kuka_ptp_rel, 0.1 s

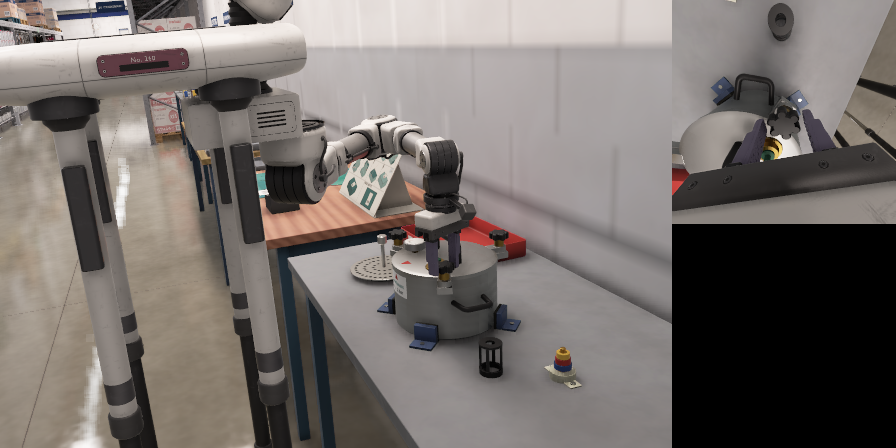R joints -47 93 86 144 85 90 150, 498 -123 183, 0 0 -100, -92 -39 0, 51. Torso joints 683. Base. Camera -26 -1242 660, 25 92 -29, 95 -29 -9

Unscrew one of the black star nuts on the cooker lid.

PTP_REL {A1 0.06, A2 0.02, A3 0.00, A4 0.00, A5 -0.02, A6 -0.02, A7 -0.05}
GRIP(10.9)
